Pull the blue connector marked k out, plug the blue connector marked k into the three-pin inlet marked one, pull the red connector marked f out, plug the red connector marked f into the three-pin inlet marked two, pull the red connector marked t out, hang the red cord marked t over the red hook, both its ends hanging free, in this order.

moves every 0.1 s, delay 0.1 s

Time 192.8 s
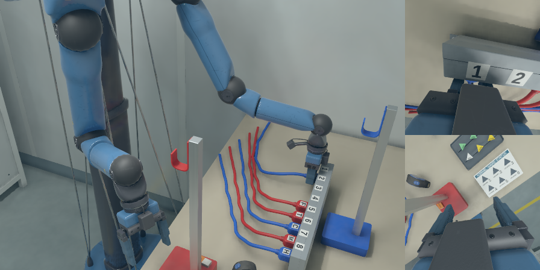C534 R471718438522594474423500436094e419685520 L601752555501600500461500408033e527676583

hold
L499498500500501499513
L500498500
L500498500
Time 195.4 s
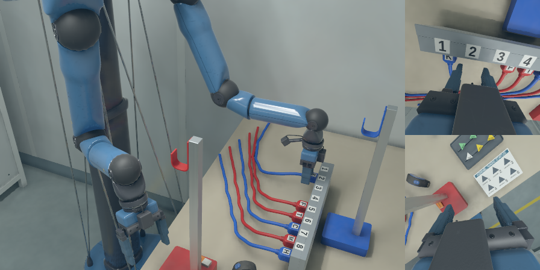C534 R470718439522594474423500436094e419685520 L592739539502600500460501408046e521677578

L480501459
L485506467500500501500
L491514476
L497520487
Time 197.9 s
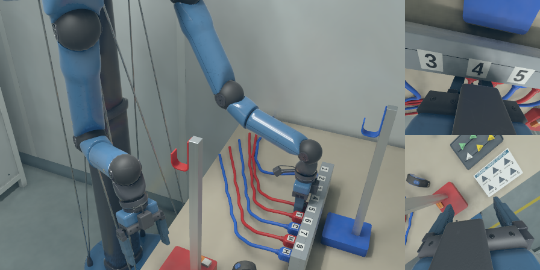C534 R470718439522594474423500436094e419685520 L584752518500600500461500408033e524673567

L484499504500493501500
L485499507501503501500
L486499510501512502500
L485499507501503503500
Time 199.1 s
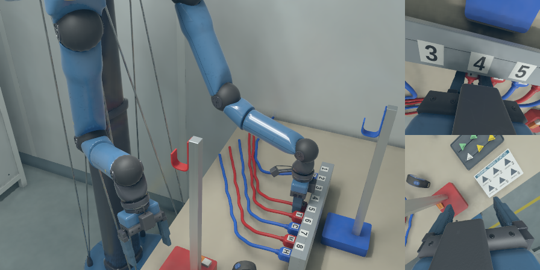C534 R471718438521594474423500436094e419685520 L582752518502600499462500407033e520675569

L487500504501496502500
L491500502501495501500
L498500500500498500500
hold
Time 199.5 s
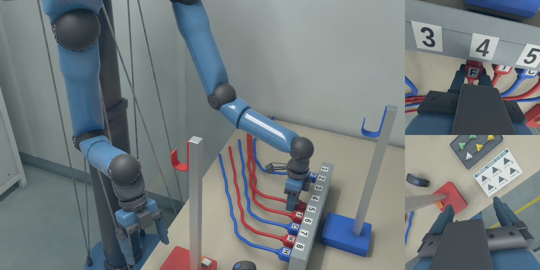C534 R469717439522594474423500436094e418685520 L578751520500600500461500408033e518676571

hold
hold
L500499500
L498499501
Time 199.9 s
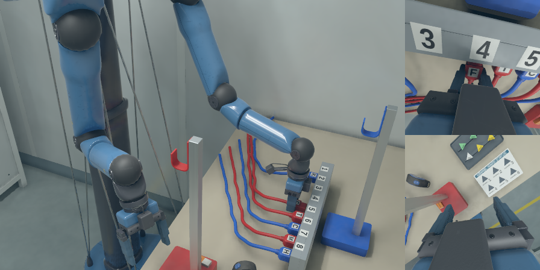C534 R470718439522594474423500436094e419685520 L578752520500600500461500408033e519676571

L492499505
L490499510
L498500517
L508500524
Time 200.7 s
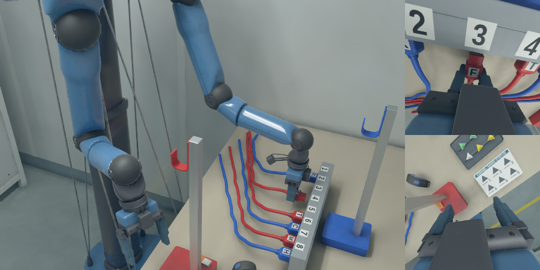C534 R470718439522594474423500436094e419685520 L581752534500600500461500408033e516679578

L514499525
L510499518
L505499509
hold
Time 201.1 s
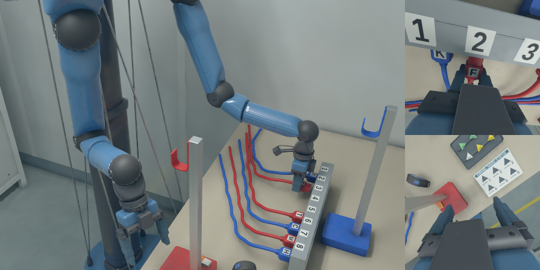C534 R470718439522594474423500436094e419685520 L588752545500600500461500408033e518680582

hold
hold
L502500499500500499500
L504500499499500498500
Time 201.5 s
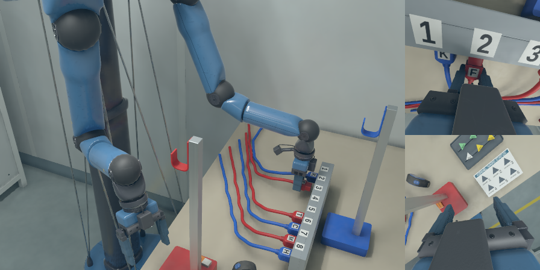C534 R470718439522594474423500436094e419685520 L588752546500600500461500408033e518680582

L506499498499500498500
L507499497
L508499496
L509500496
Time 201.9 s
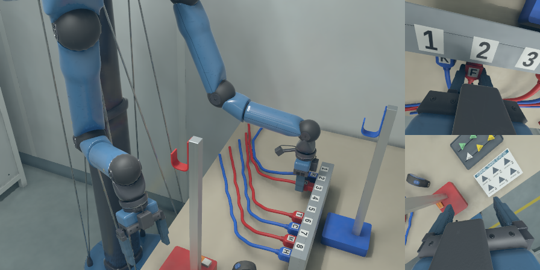C534 R470718439522594474423500436094e419685520 L590752545502600499461500408033e519679581

L507500497
hold
hold
L510500496
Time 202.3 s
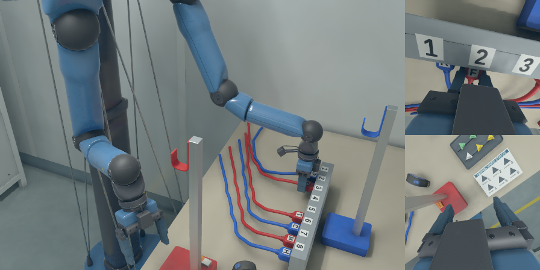C534 R470717439522594474423500436094e419685520 L592752544502600499461500408033e521678580

L516500493500499499500
L518500490500495499500
L518500490500493499500
L520500493499503498500
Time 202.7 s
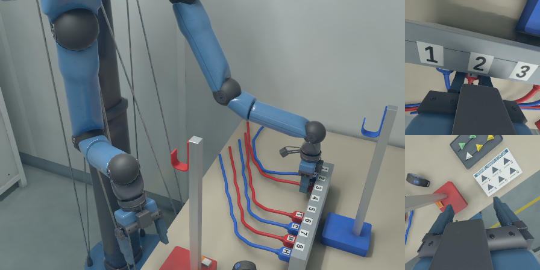C534 R469717439522594474423500436094e418685520 L593752543501600500464500407033e524676578

L521499496498513497500
L519499493498502496500
L517499490499489496500
L518499492499499496500
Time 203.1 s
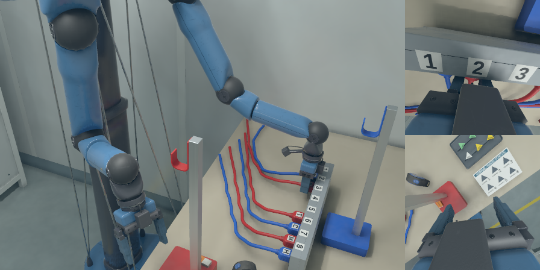C534 R469717439522594474423500436094e418685520 L594752543499600501460500408034e527675577

L519499496498511496500
L518499493498502496500
L517499490499489496500
L518499492498497496500
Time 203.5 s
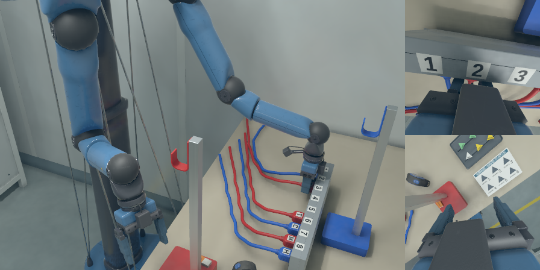C534 R469717439522594474423500436094e419685520 L595752543499600501460500409033e527674577

L519499495498510496500
L519499493498504496500
L517499491499493496500
L517499491499495496500
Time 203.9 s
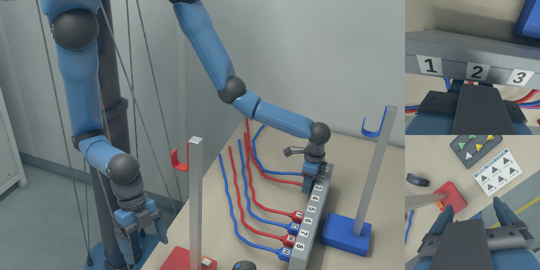C534 R469717439522594474423500436094e419685520 L595752543499600501460500409033e528674577

L516499493498501496500
L511499496498502496500
L505499498498501496500
L500498500
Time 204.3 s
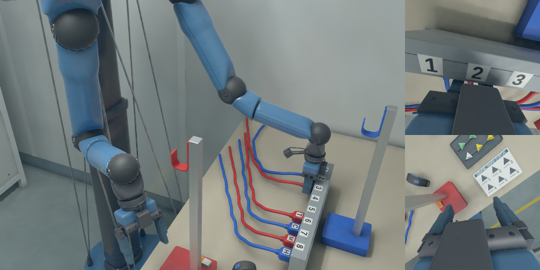C534 R469717439522594474423500436094e419685520 L596752543499600501461500408033e528674577

L497498501
L496498501
hold
hold
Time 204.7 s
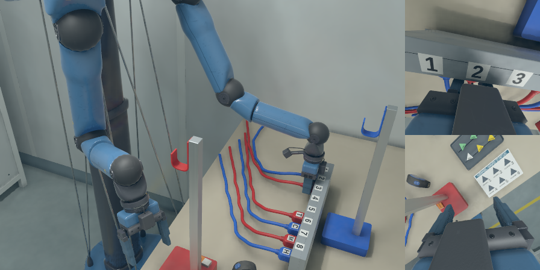C534 R471718439522594474423500436094e419685520 L596752543501600500461500408033e525676578

L499498500500500499513
L501498499
hold
hold
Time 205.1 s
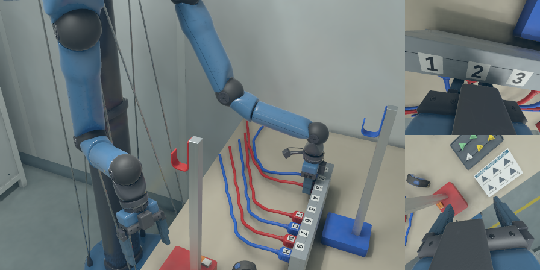C534 R470718439522594474423500436094e419685520 L596752543502600500461500408033e525676578

hold
L500500500
hold
hold
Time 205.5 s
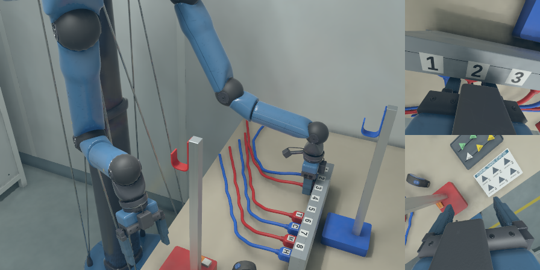C534 R470718439522594474423500436094e419685520 L596752542502600500461500408046e525676578

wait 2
L498488501
L496476500
L493471495
L490472486
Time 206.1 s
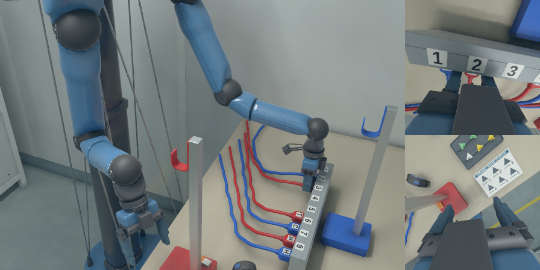C534 R470718439522594474423500436094e419685520 L595745542503600499461501408046e522677579

L485482473500500501500
L481494461
L480500456500500502500
L480500455
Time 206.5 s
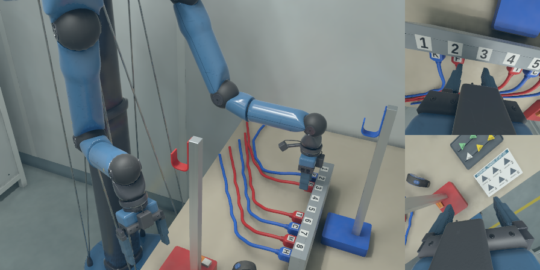C534 R470718439522594474423500436094e419685520 L589739531502600499461500408046e521677575

L480499456500500501500
L480501458
L485507467500500501500
L491514476
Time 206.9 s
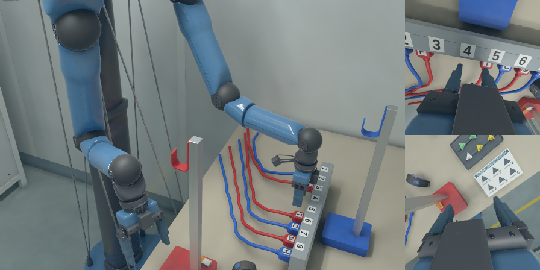C534 R470718439522594474423500436094e419685520 L580739512500600500461500408046e521673566

L497520487
L501522496
L502520499
L501516500
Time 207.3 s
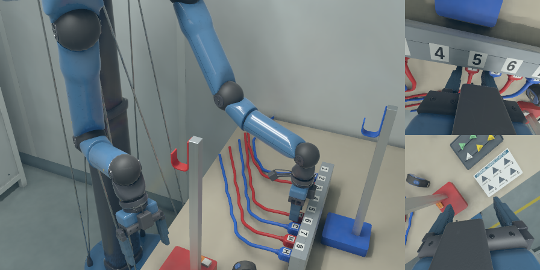C534 R470718439522594474423500436094e419685520 L578747505500600500461500408046e524670560

L501508500
hold
hold
L499500500500500500460
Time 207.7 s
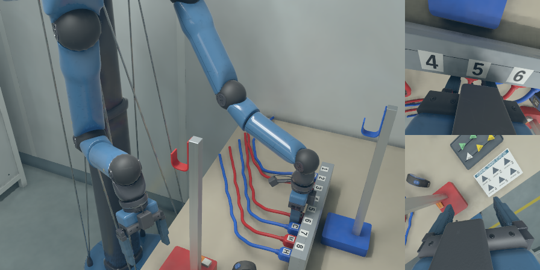C534 R470718439522594474423500436094e419685520 L579752505500600500461500408046e525668559

L500500500500500500460
L500500500500500500460
hold
hold
L500500501500501500465
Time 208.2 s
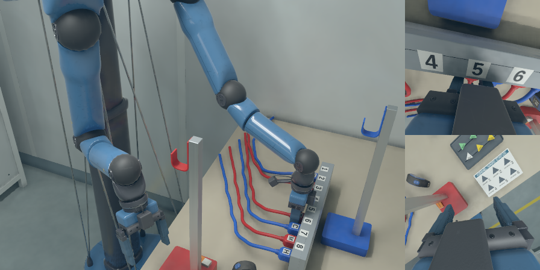C534 R470718439522594474423500436094e419685520 L579752505500600500461500408034e525668559

hold
L499500500500500500500
hold
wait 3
L494500503
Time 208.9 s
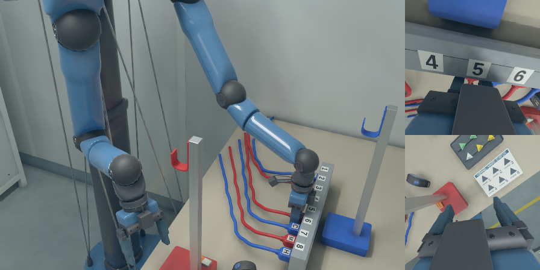C534 R470718439522594474423500436094e419685520 L579752505500600500461500408033e525668559

L488500505500499500500
L485499504500495501500
L483499504501493501500
L484499508501504502500
